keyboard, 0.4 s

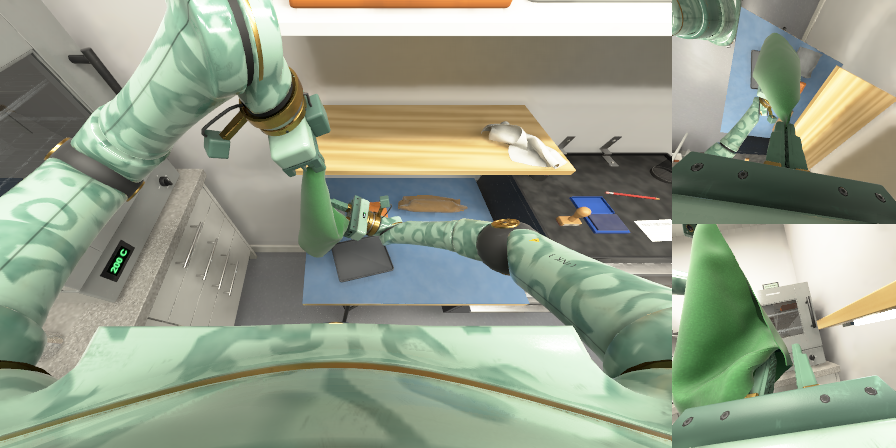R -31 474 352, -91 -38 15, 16 1 99, 23. L -31 262 284, 27 91 31, -21 -25 94, 2. Base. Head 0 58. Camera 1584, 0 85 53, 100 0 0

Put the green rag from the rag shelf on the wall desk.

R> x5 L> x2
